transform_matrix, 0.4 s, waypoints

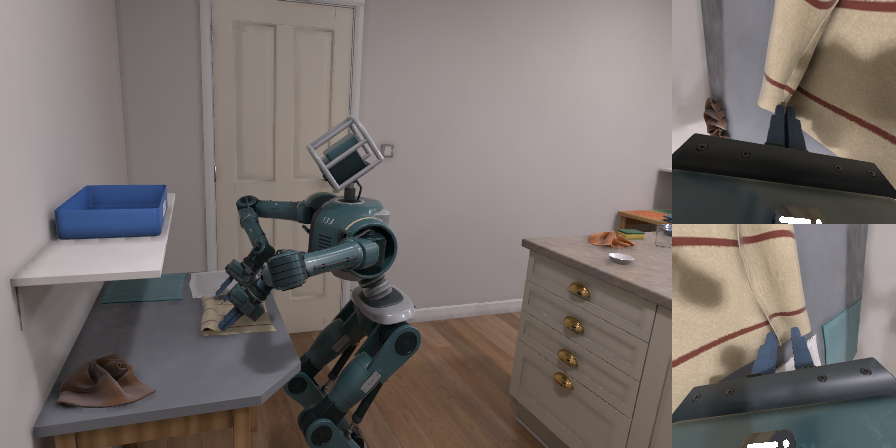R 434 -132 789, 70 -2 -72, 72 -4 70, 21. L 452 93 784, 71 -3 -71, -71 3 -71, 2. Base. Camera 565 1397 1426, -32 -92 -24, -95 32 4
right matrix: 0.041 0.717 0.696 0.434 0.999 -0.036 -0.022 -0.132 0.010 0.696 -0.718 0.789; gripper: 0.021
left matrix: -0.045 -0.705 0.707 0.452 -0.999 0.034 -0.030 0.093 -0.003 -0.708 -0.706 0.784; gripper: 0.002
base: 0.000 0.000 0.000

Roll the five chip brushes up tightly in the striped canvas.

right matrix: 0.042 0.809 0.586 0.418 0.999 -0.041 -0.015 -0.129 0.012 0.587 -0.810 0.810; gripper: 0.036
left matrix: -0.045 -0.705 0.708 0.452 -0.999 0.034 -0.030 0.093 -0.003 -0.708 -0.706 0.784; gripper: 0.003
